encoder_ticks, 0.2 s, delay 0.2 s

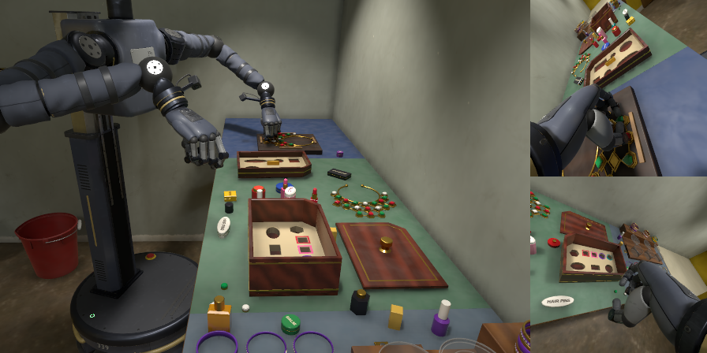R joints 33 77 -29 128 50 -79 59, 478 -364 983, 5 -2 -100, 96 -26 5, 16, tips 17 25 106, 17 68 108, 6 44 74, -10 40 66, -21 39 60. L joints 62 87 -93 102 128 -38 -77, 405 385 813, 3 -5 -100, -47 88 -6, 6, tips 16 -26 106, 20 -50 107, 7 -44 67, -10 -41 60, -21 -40 54. Torso joints 680. Base. Camera 807 -1054 1290, -25 89 -39, 96 28 2
2421,2926,1717,3501,2614,1149,2723,16,17,25,106,17,68,108,6,44,74,-10,40,66,-21,39,60,2754,3034,985,3204,3503,1610,1177,6,16,-26,106,20,-50,107,7,-44,67,-10,-41,60,-21,-40,54,680,0,0,2048

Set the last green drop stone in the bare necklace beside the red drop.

2423,2923,1716,3500,2613,1146,2722,16,17,25,106,17,68,107,6,43,74,-10,40,66,-21,39,59,2748,3018,986,3185,3513,1596,1147,4,16,-27,106,20,-47,105,7,-44,68,-10,-41,61,-21,-40,54,680,0,0,2048
